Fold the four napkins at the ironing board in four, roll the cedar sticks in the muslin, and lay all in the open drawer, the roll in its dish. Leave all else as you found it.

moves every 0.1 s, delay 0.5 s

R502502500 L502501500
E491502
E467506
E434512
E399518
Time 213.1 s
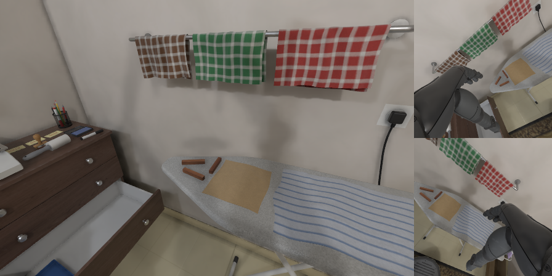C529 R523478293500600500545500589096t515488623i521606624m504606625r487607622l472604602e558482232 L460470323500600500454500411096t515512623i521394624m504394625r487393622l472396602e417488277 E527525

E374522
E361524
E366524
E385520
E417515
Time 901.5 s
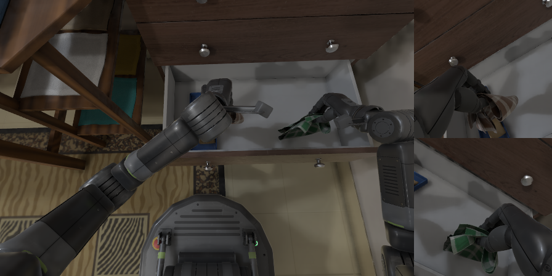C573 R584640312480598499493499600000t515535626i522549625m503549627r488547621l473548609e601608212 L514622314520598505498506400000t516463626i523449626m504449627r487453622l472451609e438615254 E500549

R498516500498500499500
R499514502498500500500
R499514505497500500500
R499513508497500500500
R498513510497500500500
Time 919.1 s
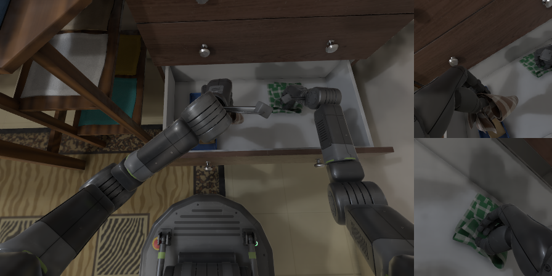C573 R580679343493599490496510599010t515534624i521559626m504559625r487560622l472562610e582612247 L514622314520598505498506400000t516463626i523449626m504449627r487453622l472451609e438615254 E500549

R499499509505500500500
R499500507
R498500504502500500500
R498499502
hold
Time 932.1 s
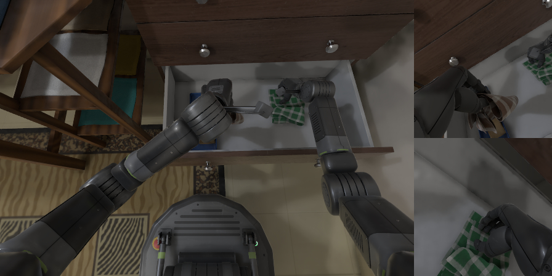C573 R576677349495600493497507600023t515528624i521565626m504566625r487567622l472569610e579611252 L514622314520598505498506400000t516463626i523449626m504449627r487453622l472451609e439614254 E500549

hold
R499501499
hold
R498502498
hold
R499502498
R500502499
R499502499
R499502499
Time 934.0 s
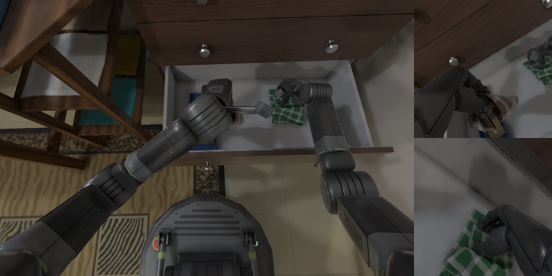C573 R576680349495600493497507600022t515528624i521565626m504566625r487567622l472569610e578611253 L514622314520598505498506400000t516463626i523449626m504449627r487453622l472451609e439615254 E500549

Ri500501500
Rt500498500i500502501m500502501r500501500l500501500
R499500497t500493500i500507501m500508501r500506500l500507500
R499500496t500487500i500512500m500516500r500511500l500512500
R499501495t500483500i500516500m500522499r500512500l500516500
R499501495t500482500i500520500m501527498r500514500l501514500
R499501495t500481500i500520500m501530497r500517500l501513498
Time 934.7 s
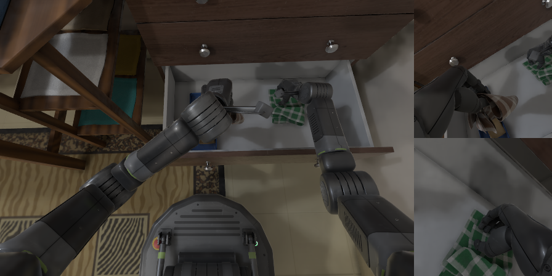C573 R576679349495600493497507600023t515528624i521566625m504566625r487567622l472569610e578611253 L514621314520598505498506400000t516463626i523449626m504449627r487453622l472451609e439614254 E500549

R499501495t500482500i500524498m501531496r500518499l500512496
R499500495t500482498i500524495m500529494r500521499l500512495
R499500495i500518494m500521495l499510495
R499500495m499503500l499508496
R499500495i500497501m499488505
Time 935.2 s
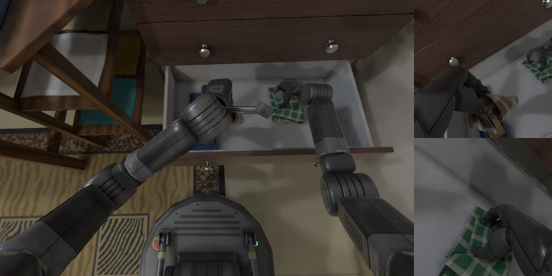C573 R576679348495600493497507600058t515511625i521583626m504586624r487580622l472586610e578612251 L514621314520598505498506400000t516463626i523449626m504449627r487453622l472451609e439615254 E500549

R499499496i500494503m499484507
R499500496m500488504
R499501495m500491502
R499502494i500499500m500493501
R498502494m500494502
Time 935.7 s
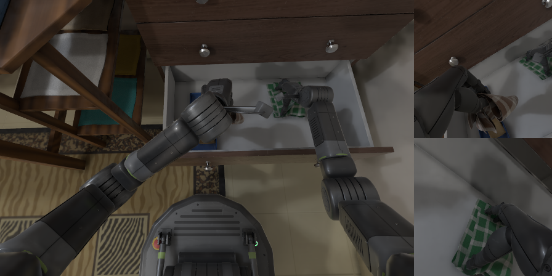C573 R576679346495600493497507600096t515489623i521613621m505624619r487606621l472601604e579613249 L514621314520598505498506400000t516463626i523449626m504449627r487453622l472451609e439614254 E500549

R498501494m500495502
R499501494m500495502
R499502494
R499501495
R499501495
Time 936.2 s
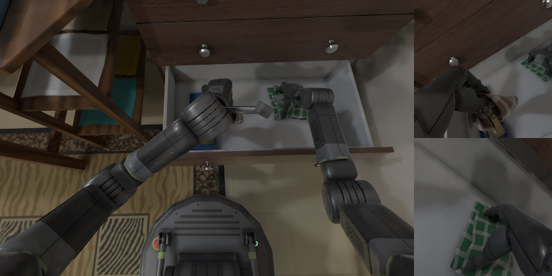C573 R577679345495600494497506600096t515488623i521606624m504608624r487606621l471605602e580613247 L514621314520598505498506400000t516463626i523449626m504449627r487453622l472451609e439615254 E500549

R499501494
R499501494m500498500
R499501494
R499501495
R499501495m500499500
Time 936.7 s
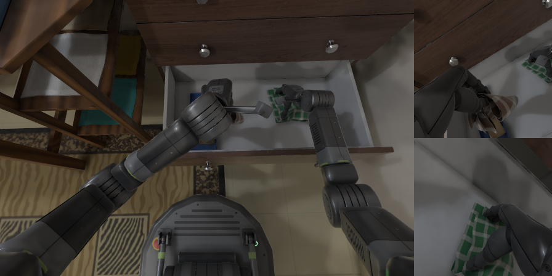C573 R577679343495600494497506600096t515488623i521605624m504605626r487606621l471605602e580614245 L514621314520598505498506400000t516463626i523449626m504449627r487453622l472451609e439615254 E500549

R499501495
R499501495m500499500
R499500495m500499500
R499500496m500499500
hold
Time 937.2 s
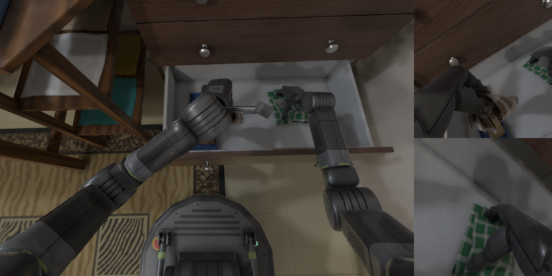C573 R577679341495600493497506600096t515488623i521605624m504605626r487606621l471605602e580614243 L514621314520598505498506400000t516463626i523449626m504449627r487453622l472451609e439614254 E500549

Rm500500501
hold
hold
R499501499
hold
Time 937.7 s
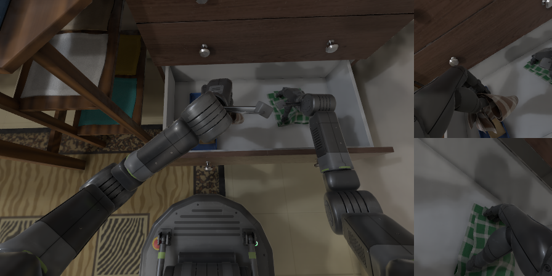C573 R577679339495600493497507600096t515488623i521605624m504605625r487606621l471605602e581615242 L514621314520598505498506400000t516463626i523449626m504449627r487453622l472451609e439614254 E500549

Rm500500499
Rm500501499
hold
hold
hold
hold
hold
hold
Rm499501501
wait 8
Rm500500499
hold
hold
hold
hold
hold
Rm500500501
hold
hold
hold
Rm501500500
hold
hold
Rm500499500
hold
hold
hold
R499497499 L501503500
R499493499 L504506500
R499488499 L507508499499500500500
R499484499 L509510499
R499481499500499501500m500501500 L510512499498500499500
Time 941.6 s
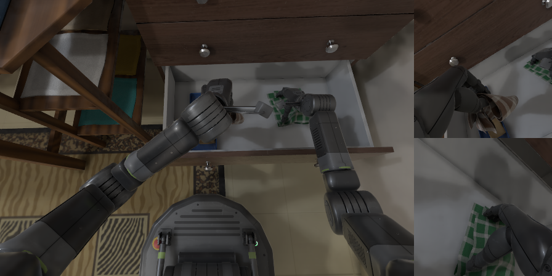C573 R577679339495600493497507600096t515488623i521605624m504606625r487606621l471605602e581615242 L514621314520598505498506400000t516463626i523449626m504449627r487453622l472451609e439615254 E500549

R499480499 L510513499498500499500
R500480499 L510512499
R500480498500500502500 L510511499499500500500
R502480496 L509511498498500500500
R503480495500500502500 L508510498
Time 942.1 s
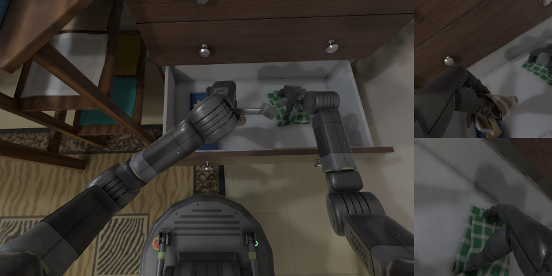C573 R577674339495600493497507600096t515488623i521605624m504606625r487606621l471605602e582615241 L517625314520598504498505400000t516463626i523449626m504449627r487453622l472451609e441615254 E500549

R505481494500499503500 L508510498e513496506
R506481493 L508509498499500499500e510494510
R506481492500499502500 L507509498e510493511
R506481493501500502500 L507509498499500500500e511494510
R506481493501500503500 L507508499499500500500e513494510
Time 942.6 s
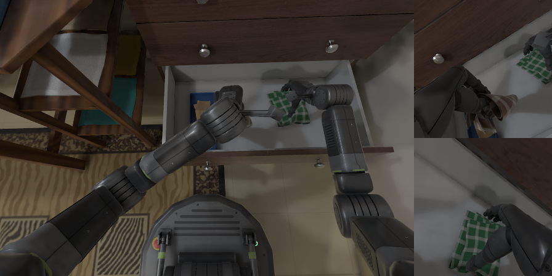C573 R577664338492599493496507600096t515488623i521605624m504607625r487606621l471605602e585614240 L522630313520598501498501400000t516463626i523449626m504449627r487453622l472451609e444615253 E500549

R505482492 L508508499498500500500e513493511
R506481493500499502500 L508507499e513493511
R505482493500499502500 L508507499498500500500e514492511
R506483493501500502500 L507507499e514493510
R505485493501500501500 L507506499498500499500e513492510
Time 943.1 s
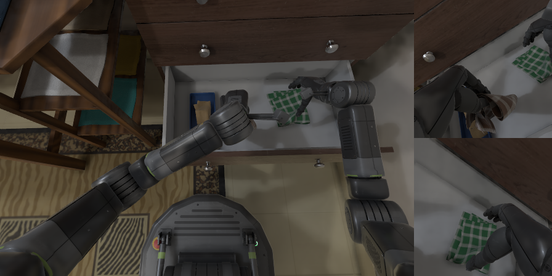C573 R581654335488599494495505600096t515488623i521605624m504607625r487606621l471605602e590612237 L527635313520598499498500400000t516463626i523449626m504449627r487453622l472451609e445614255 E500549

R504489494 L505505499e511493510
R503491497500500501500 L503504499e511493510
R501496498 Le511494507
R499498499
hold
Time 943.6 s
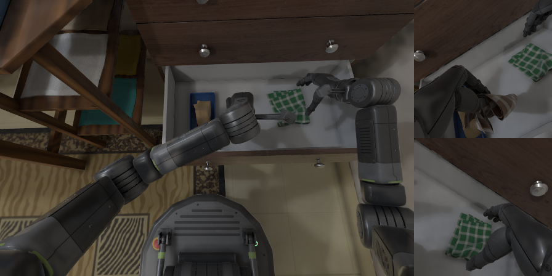C573 R584645332484599495494504600096t515488623i521605624m504607625r487606621l471605602e595610234 L531638312520598496498497400000t516463626i523449626m504449627r487453622l472451609e447612259 E500549

hold
hold
hold
hold
hold
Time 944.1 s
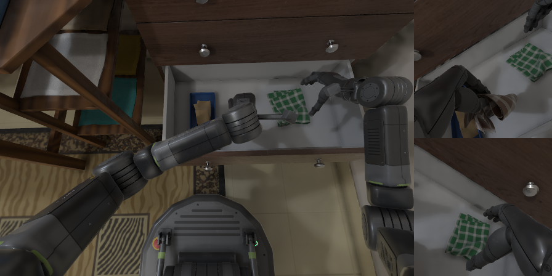C573 R585642331483598495494504600096t515488623i521605624m504607625r487606621l471605602e596609233 L533639312521598495498496400000t516463626i523449626m504449627r487453622l472451609e446610261 E500549

hold
hold
R499500499
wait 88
L499502497e510496504
L499504494499500500500e507495506
L498507491e505496505
L498509489498500500500e505497503
L497511489498500499500e505499500
L497511491498500499500
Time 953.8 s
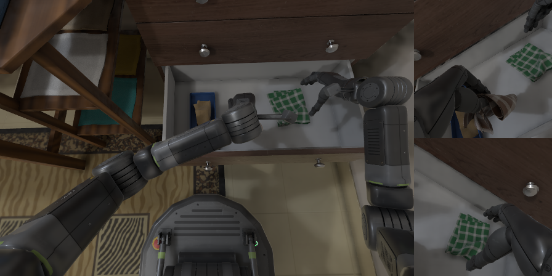C573 R585642331483598495494504600096t515488623i521605624m504607625r487606621l471605602e596609233 L533639312521598495498496400000t516463626i523449626m504449627r487453622l472451609e446610261 E500549

L497512494498500499500
L497511498498500499500
L497511502498500499500
L497511506498500499500
L497511510
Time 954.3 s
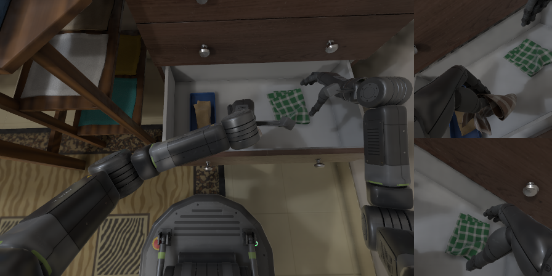C573 R585642331483598495494504600096t515488623i521605624m504607625r487606621l471605602e596609233 L532643308521598493498493400000t516463626i523449626m504449627r487453622l472451609e444610262 E500549

L496510513498500499500
L497510514
L497510514498500499500
L498510513
L498509512498500499500
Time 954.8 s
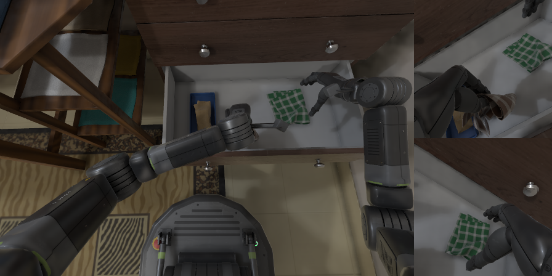C573 R585642331483598495494504600096t515488623i521605624m504607625r487606621l471605602e596609233 L531648308522597490498490401000t516463626i523449626m504449627r487453622l472451609e443611260 E500549

L499509512
L499509512499500499500
L499510512499500499500
L498510511e514493509
L498510511499500500500e513491512
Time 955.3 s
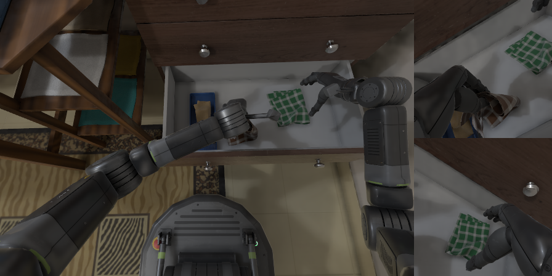C573 R585642331483598495494504600096t515488623i521605624m504607625r487606621l471605602e596609233 L530654315523596486498487401000t516463626i523449626m504449627r487453622l472451609e443610262 E500549

L499510511498500500500e513490513
L499510512e514490512
L499509511499500499500e514489511
L499509511499500499500e514489511
L498509511e515489511
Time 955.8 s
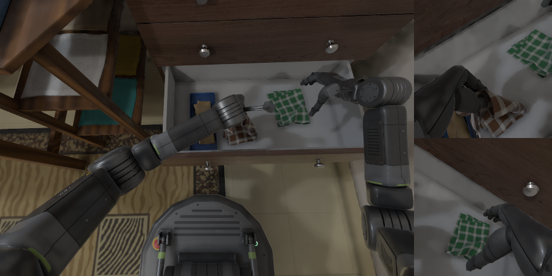C573 R585642331483598495494504600096t515488623i521605624m504607625r487606621l471605602e596609233 L530658321525596484497484401000t516463626i523449626m504449627r487453622l472451609e445608264 E500549

L498511511499500499500e516489510
L498510511499500499500e517489509
L499510511e519489509
L499510511499500500500e521489508
L499510511499500499500e522489508
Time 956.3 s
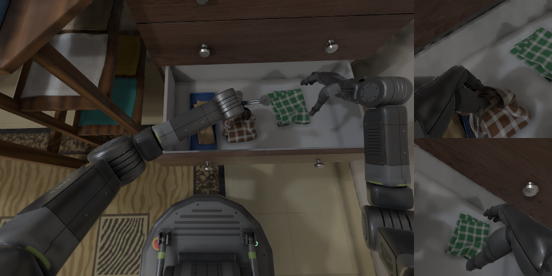C573 R585642331483598495494504600096t515488623i521605624m504607625r487606621l471605602e596609233 L530663327525595481497482402000t516463626i523449626m504449627r487453622l472451609e446604270 E500549

L498510510499500499500e522489507
L499510510499499499500e524489506
L499510510e526488505
L498510510500500499500e527488503
L498509509500500499500e527489502
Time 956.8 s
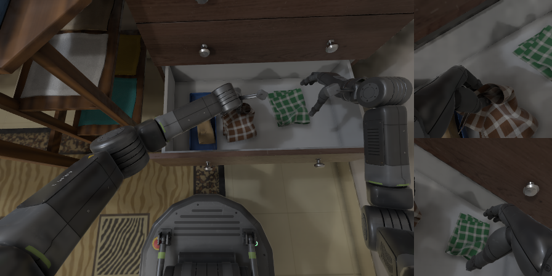C573 R585642331483598495494504600096t515488623i521605624m504607625r487606621l471605602e596609233 L530668333526594479497480402000t516463626i523449626m504449627r487453622l472451609e450600274 E500549

L498509507500500499500e528489501
L498508506500500499500e528490500
L497505504e527490498
L497503502e525491498
L498501500i497512495e520493498
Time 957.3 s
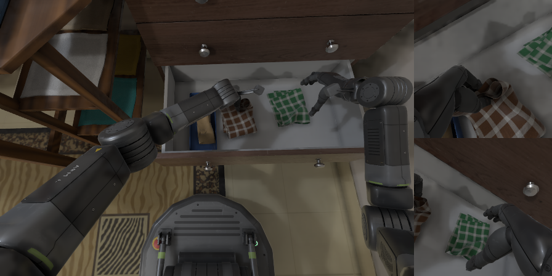C573 R585642331483598495494504600096t515488623i521605624m504607625r487606621l471605602e596609233 L529674338527594478497478403000t516463626i523449626m504449627r487453622l472451609e456596276 E500549

Le516495498
hold
hold
hold
hold
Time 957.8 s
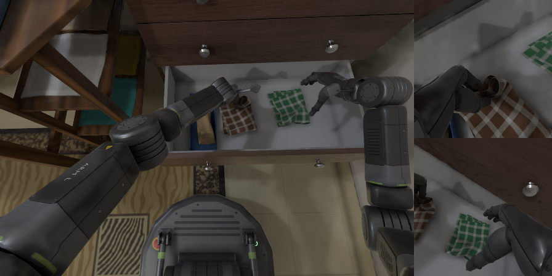C573 R585642331483598495494504600096t515488623i521605624m504607625r487606621l471605602e596609233 L529678342528593477496478403000t516463626i523449626m504449627r487453622l472451609e463593277 E500549

hold
L499499496
hold
hold
hold
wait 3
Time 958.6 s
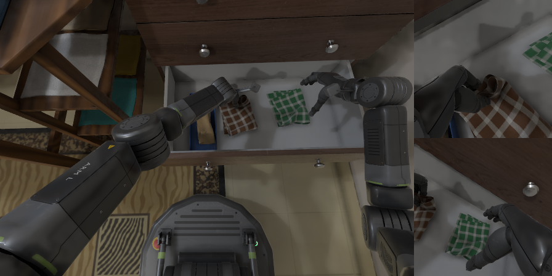C573 R585642331483598495494504600096t515488623i521605624m504607625r487606621l471605602e596609233 L529678342528593478496478403000t515462625i520447626m504449627r487453622l472451609e463592277 E500549

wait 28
L498498498501500499500i500513495r500499500
Lt501489496i501506498m500500498r500493501l499495501
L499499498502500500500t500504499i501491500m500489499r499484501l498487501
L499498499503500500500t500515499i499483500m500481499r499477500l499480500
L499498500503500499500t499518499i499481499m500484499r500482499l501480499
L498498501503500499500t500514500m500488500r501489499l502487499
L499499500503500500500i500494499r501495499l502493499
L499498500504500500500t500501500r501498500l501498500
L499498501504500500500
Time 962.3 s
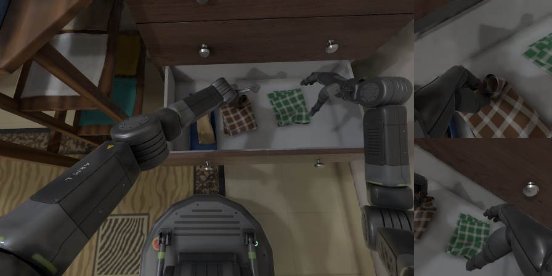C573 R585642331483598495494504600096t515488623i521605624m504607625r487606621l471605602e596609233 L529678343529593479496479402001t516462625i522446626m504446626r487447623l471446610e463592277 E500549

L498498502504500500500
L499498502503500500500
L498498501503500500500
L499498501503500499500
L498498501504500500500
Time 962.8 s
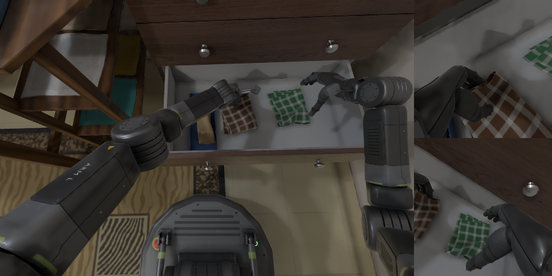C573 R585642331483598495494504600096t515488623i521605624m504607625r487606621l471605602e596609233 L530678344529594484496484401036t515479624i521428625m504428626r487428621l473426609e462593277 E500549

L499498501504500500500
L498498501504500500500
L498498501
L498498501503499500500
L499497501
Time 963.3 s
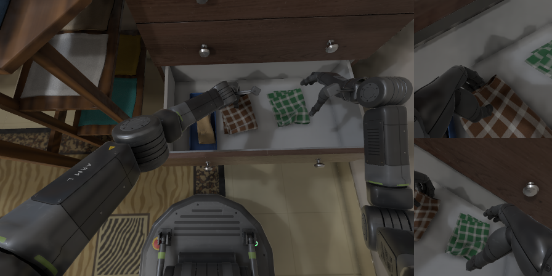C573 R585642331483598495494504600096t515488623i521605624m504607625r487606621l471605602e596609233 L530677346529595489496490401036t515478624i521428625m504428626r488428622l473426609e463593277 E500549

L498498499502500500500
hold
hold
hold
hold
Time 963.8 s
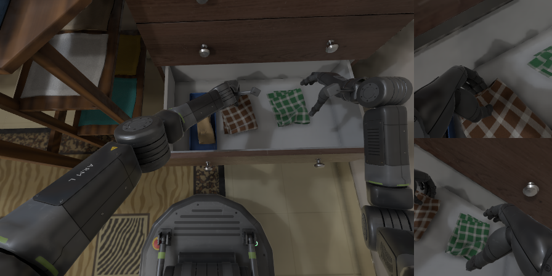C573 R585642331483598495494504600096t515488623i521605624m504607625r487606621l471605602e596609233 L530677349529596495496496400036t515478624i521428625m504428626r488428622l473426609e464593276 E500549

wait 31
L498498497
L498494497501500500500
L498489497
L498483496502500501500
L498480495503500501500e489496507
L497477493503500501500
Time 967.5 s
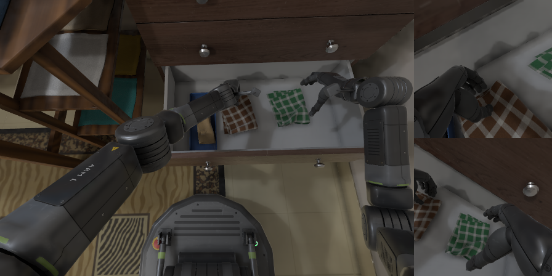C573 R585642331483598495494504600096t515488623i521605624m504607625r487606621l471605602e596609233 L530677349529596496496497400036t515478624i521428625m504428626r488428622l473426609e464593276 E500549

L495476492502500501500
L494475489502500501500
L492476487502500502500
L490477485502499501500
L489478484502499501500e487495504
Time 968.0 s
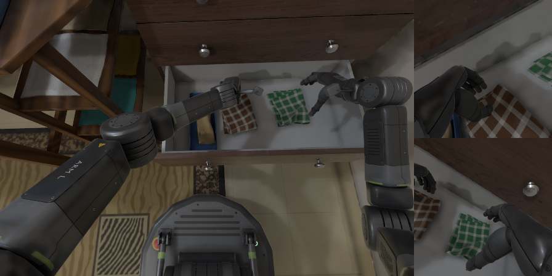C573 R585642331483598495494504600096t515488623i521605624m504607625r487606621l471605602e596609233 L530670349528596500497501400036t515478624i521428625m504428626r488428622l473426609e457593278 E500549

L488479484502500501500
L488478485502500502500
L488479485502500502500
L488478485502500501500
L488478486502500501500
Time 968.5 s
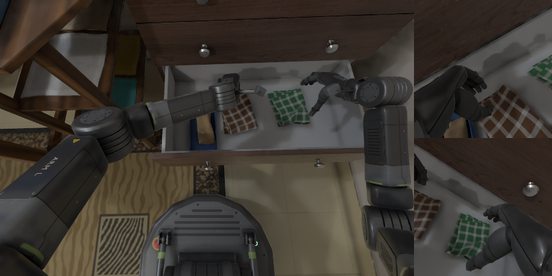C573 R585642331483598495494504600096t515488623i521605624m504607625r487606621l471605602e596609233 L526658343525597504498505400036t515478624i521428625m504428626r488428622l473426609e443592281 E500549

L488479487503500501500
L488481487503500502500e497494504
L488484488e498494504
L491487491501500501500e502495504
L493491493e504498503
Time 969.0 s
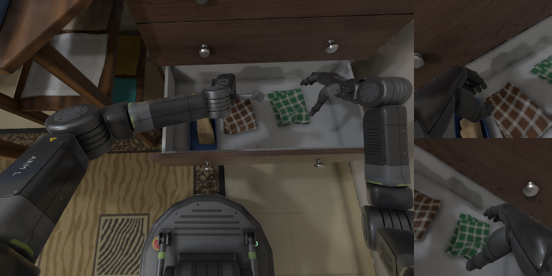C573 R585642331483598495494504600096t515488623i521605624m504607625r487606621l471605602e596609233 L520646336523597508498509400036t515478624i521428625m504428626r488428622l473426609e432591282 E500549

L496496496501500500500e508499503
hold
hold
hold
hold
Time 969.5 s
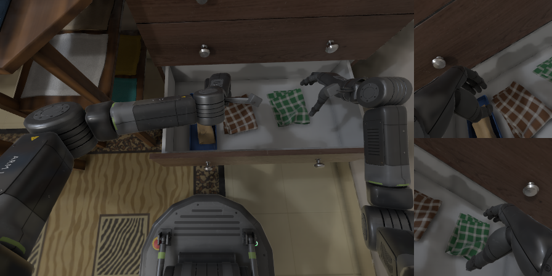C573 R585642331483598495494504600096t515488623i521605624m504607625r487606621l471605602e597609233 L515638331520597512498512401036t515478624i521428625m504428626r488428622l473426609e424589282 E500549

hold
L499500500
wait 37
Le513507498
Le515520488
L500501499e518530480
Le521533475
Le524531474
Le526529473
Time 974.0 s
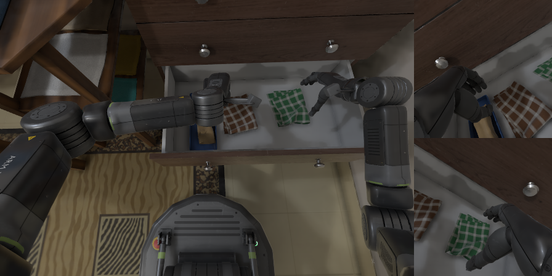C573 R585642331483598495494504600096t515488623i521605624m504607625r487606621l471605602e597609233 L515637330520597512498513401036t515478624i521428625m504428626r488428622l473426609e423588282 E500549

Le529527473
Le532524472
L500500499e534521472
Le533516476
L499501499
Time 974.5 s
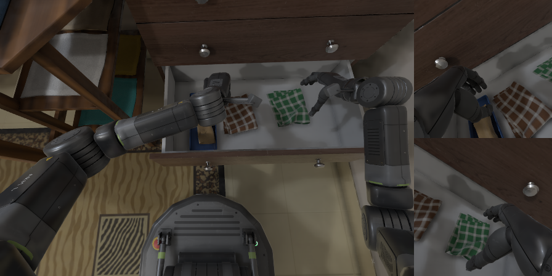C573 R585642331483598495494504600096t515488623i521605624m504607625r487606621l471605602e597609233 L515637330520597512498513401036t515478624i521428625m504428626r488428622l473426609e427601271 E500549

hold
hold
hold
hold
hold
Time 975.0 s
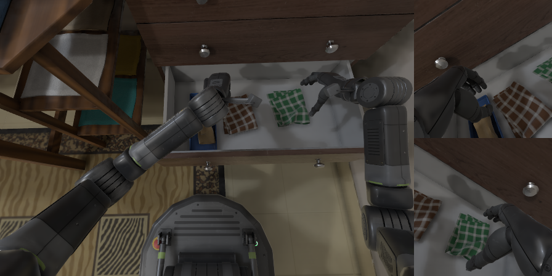C573 R585642331483598495494504600096t515488623i521605624m504607625r487606621l471605602e597609233 L515637330520597512498512401036t515478624i521428625m504428626r488428622l473426609e438614256 E500549

hold
R495495499501499500500t500509502i500492502m500496500r500496500l501498501 L496496498501500500500t500504500i500497500m500496499r500496500l500496500
R491490498503499500500t500510501i500490501m500491500r500490500l501494504 L492491496502500500500t500509500i500491500m500491499r500491500l500491500
R487484498505500501500t500509501m500489500r500495500l501492504 L487484494504500500500t500514500i500486500m500486500r500486500l500486500
R483480498506500501500t500505500i500496500m500495500r500495500 L484480493505500500500t500517500i500483500m500483500r500484500l500485498
R479475498508499501500r500496500 L482476492506500500500t500515500i500485500m500486500r500485500l500488497
R477473497509499501500m500498500r500496500 L481474492506500500500t500510500i500491500m500491500l500493497
R476472497509500502500 L481473493506500500500
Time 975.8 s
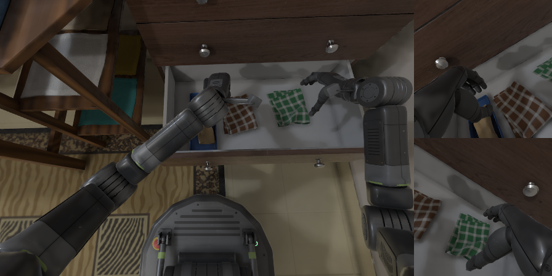C573 R585641331483598496494503600096t515489623i521604624m504606625r487606621l472604602e596609233 L514636330520597513498513401037t515479624i521427625m504427625r488427622l473425609e438614254 E500549

R475472498508500502500l499502499 L481474495506499500500
R475473498508499501500 L482475497506499500500
R474473498508499501500 L483474498506500500500
R474473498507500501500 L484475499506501500500
R474473499507500500500 L484476499506500500500
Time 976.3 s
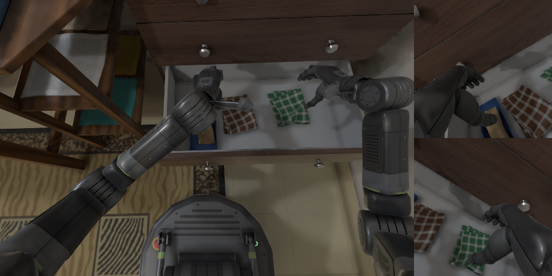C573 R576630330482598508493491599082t515499624i521595625m504597625r487596621l473594607e595611230 L507625327520596521498522403079t515499624i521406625m504407625r488406622l473407608e431615252 E500549

R474474499507500500500 L484477499506500500500
R473475499507499500500 L485477499505500500500e500494512
R474474499507499500500 L486477500505500500500e500493513
R473474499507500500500 L486477500506500500500
R473474499507500500500e487504507 L486477500506500500500
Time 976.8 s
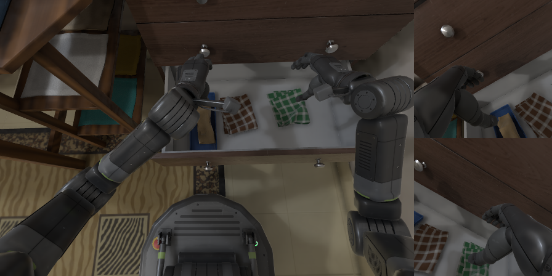C573 R564616330479595521493477597081t515499624i521595625m504595625r487595621l473593608e590613230 L499611326520593531498532405081t515501624i521405625m504405625r488405622l473407608e425614252 E500549

R473474499507500500500 L486477500506500500500
R473474500508500500500 L487477501506500500500
R474474500508500500500 L487477500506500500500
R474474499507500500500 L487477500506500500500
R474474499507499500500 L487477500506500500500
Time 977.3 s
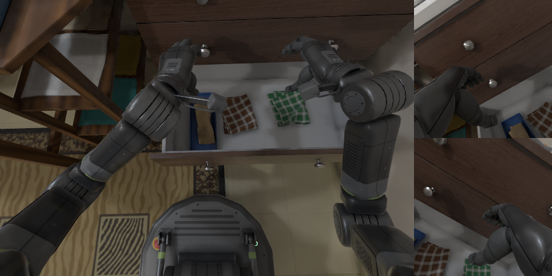C573 R552603330479592533493465593081t515499624i521595625m504595625r487595621l473593608e584615235 L492599326519589541498542409081t515501624i521405625m504405625r488405622l473407608e420612253 E500549

R474474499508499500500 L487477501506500500500e503492516
R474474499508500500500 L487477502506500500500e503491516
R474474499508500500500e493497512 L487477502506500500500e504491516
R474474499508500500500e504492515 L487477501506500500500e505492515
R476476499507500500500e506492514 L488479501506500500500e506492515
